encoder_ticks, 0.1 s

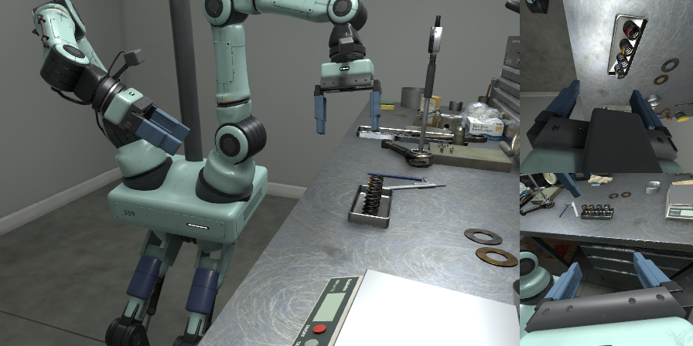R joints -26 22 11 95 37 57 84, 264 175 144, -28 80 -53, 94 34 1, 94. L joints 80 -32 5 110 23 69 95, 107 460 166, 31 14 -94, 6 98 16, 94. Torso joints 254. Camera 946 559 337, -90 -29 -31, -32 95 4
1750,2304,2172,3130,2464,2700,3008,94,2954,1678,2109,3303,2314,2831,3124,94,254

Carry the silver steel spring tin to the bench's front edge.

1702,2446,2202,3033,2470,2689,2993,94,3053,1753,2250,3234,2156,2833,3249,94,254
